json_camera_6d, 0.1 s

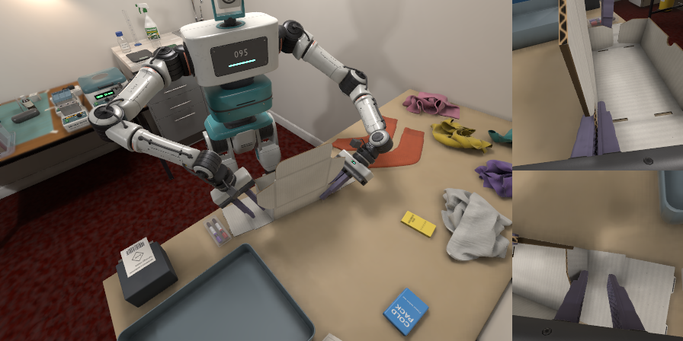R 1 135 773, 51 59 63, -78 62 6, 32. L 236 87 809, -67 70 23, -42 -62 66, 2. Base. Camera 676, -8 -70 -71
{"right": {"position": [0.001, 0.135, 0.773], "rotation": [0.354, 0.526, -0.773, -0.785, 0.617, 0.060], "gripper": 0.032}, "left": {"position": [0.236, 0.087, 0.809], "rotation": [-0.606, -0.345, -0.717, -0.422, -0.624, 0.657], "gripper": 0.002}, "base": [0.000, 0.000, 0.000]}

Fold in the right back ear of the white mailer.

{"right": {"position": [0.021, 0.123, 0.781], "rotation": [0.339, 0.482, -0.808, -0.797, 0.604, 0.026], "gripper": 0.032}, "left": {"position": [0.235, 0.087, 0.809], "rotation": [-0.608, -0.347, -0.714, -0.417, -0.626, 0.659], "gripper": 0.000}, "base": [0.000, 0.000, 0.000]}
